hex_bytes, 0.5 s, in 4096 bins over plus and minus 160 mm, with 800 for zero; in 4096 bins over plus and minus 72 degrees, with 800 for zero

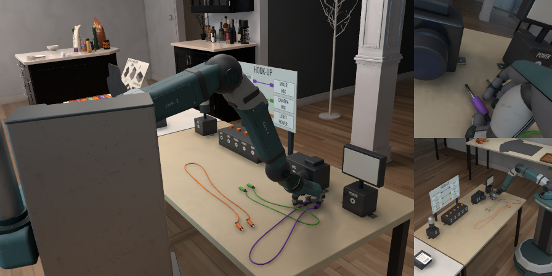R 299 672 1111, 1 92 39, 100 -2 2, 14, tips 17 26 106, 18 67 108, 6 43 74. Base. Camera 672, -2 35 94, 100 6 0

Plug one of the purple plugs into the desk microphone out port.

8147FE7EC800800800F3480D84080081478A80A800800800800800800
